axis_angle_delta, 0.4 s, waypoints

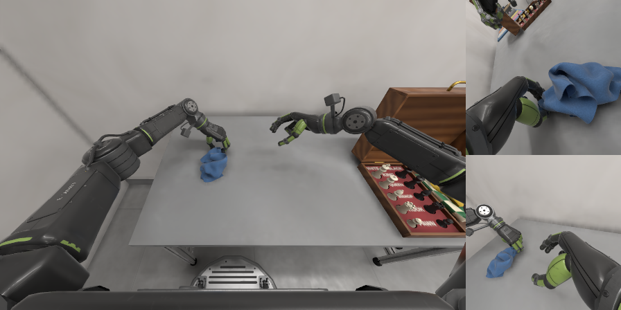R 512 -160 164, -11 71 -70, 99 16 0, 56, tips 15 11 124, 24 82 125, 6 83 125, -10 40 66, -21 39 59. L 582 66 14, 0 0 -100, 9 100 1, 15, tips 16 -38 121, 23 -68 124, 6 -67 123, -10 -40 63, -21 -39 57. Base. Head 0 49. Camera 101 -2 530, 66 0 -75, 0 -100 0

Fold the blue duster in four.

right position: 0.0 0.0 0.0; gripper: 5.7; thumb: 0.0 0.0 0.0; index: 0.0 0.0 0.0; middle: 0.0 -0.1 0.0; ring: 0.0 0.0 0.0; little: 0.0 0.0 0.0
left position: 0.0 0.0 -0.1; rotation: 0.56 -0.65 0.52 0.2; gripper: 3.6; thumb: -0.2 1.6 0.4; index: 0.0 -0.4 0.1; middle: 0.0 -0.5 0.2; ring: 0.0 0.0 0.3; little: 0.0 0.0 0.3
